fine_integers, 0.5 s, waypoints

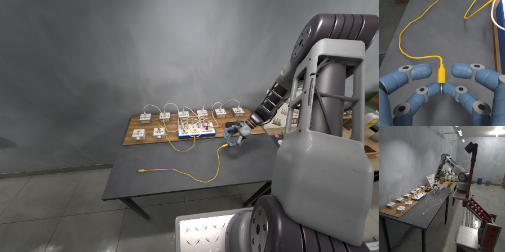R 659 -82 108, -16 68 -71, 98 18 -4, 22, tips 18 -19 131, 18 19 130, -18 8 144, -18 -9 144. Base. Head -6 45. Camera 231 182 692, 71 -7 -70, -10 -100 0
65932,-8200,10802,-15845,-18721,-6031,2244,1841,-1924,13075,1842,1920,13040,-1842,773,14385,-1842,-950,14444,0,0,0,-1000,7801

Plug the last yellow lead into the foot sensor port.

61859,-9525,4799,-16290,-16373,-8563,2244,1842,-1926,13083,1842,1957,13055,-1842,-866,13445,-1842,803,13484,-1,6,3,-1013,7796
